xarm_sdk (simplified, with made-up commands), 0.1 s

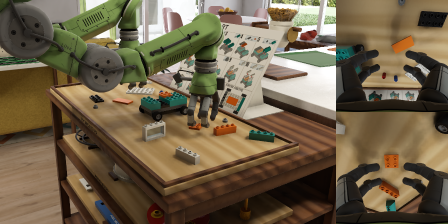R 576 -200 34, 0 0 -100, 80 59 0, 47, tips 18 -32 131, 18 31 131, -18 31 131, -18 -32 131. L 502 97 83, 1 -1 -100, 2 100 -1, 54, tips 18 35 135, 18 -35 135, -18 -35 135, -18 36 135. Base. Camera -14 -951 404, 50 80 -34, 85 -53 1
right.set_servo_cartesian([575.5, -200.2, 33.9, 179.9, 0.1, 126.5])
right.set_gripper_position(314)
right.move_thumb(18.5, -31.5, 130.7)
right.move_index(18.4, 31.1, 130.6)
right.move_middle(-18.4, 31.1, 130.6)
right.move_ring(-18.4, -31.5, 130.6)
left.set_servo_cartesian([502.2, 96.6, 82.7, -179.7, 0.6, 179.0])
left.set_gripper_position(367)
left.move_thumb(18.5, 35.0, 134.9)
left.move_index(18.4, -35.3, 135.0)
left.move_middle(-18.4, -35.4, 135.3)
left.move_ring(-18.4, 35.5, 135.4)
base.move(0.0, 0.0, 0.0)

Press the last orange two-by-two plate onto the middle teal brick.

right.set_servo_cartesian([575.4, -200.3, 33.3, 179.9, 0.1, 126.5])
right.set_gripper_position(316)
right.move_thumb(18.5, -31.3, 130.9)
right.move_index(18.4, 31.8, 130.8)
right.move_middle(-18.4, 31.8, 130.7)
right.move_ring(-18.4, -31.2, 130.7)
left.set_servo_cartesian([473.9, 138.8, 75.9, -180.1, -0.1, 178.6])
left.set_gripper_position(368)
left.move_thumb(18.5, 35.0, 134.8)
left.move_index(18.4, -35.5, 134.9)
left.move_middle(-18.4, -35.7, 135.4)
left.move_ring(-18.4, 35.3, 135.6)
base.move(-0.2, 0.1, 0.0)
